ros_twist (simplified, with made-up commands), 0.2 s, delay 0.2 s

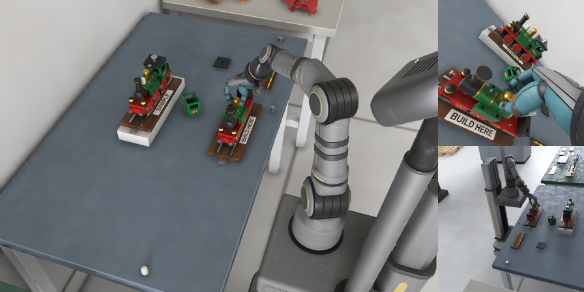R 383 -298 137, -1 0 -100, 99 -15 -1, 17, tips 12 24 104, 20 52 105, 6 54 105. Base. Camera 92 698 1061, 22 -64 -74, -95 -32 -1

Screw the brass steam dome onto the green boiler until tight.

twist: {linear: {x: 0.001, y: 0.002, z: -0.001}, angular: {x: 0.02, y: -0.04, z: -1.37}}
gripper: {position: 0.002}
thumb: {thumb_x: 0.000, thumb_y: 0.000, thumb_z: 0.000}
index: {index_x: 0.000, index_y: 0.000, index_z: 0.000}
middle: {middle_x: 0.000, middle_y: 0.000, middle_z: 0.000}
cmd_vel: {linear: {x: 0.000, y: 0.000}, angular: {z: 0.00}}
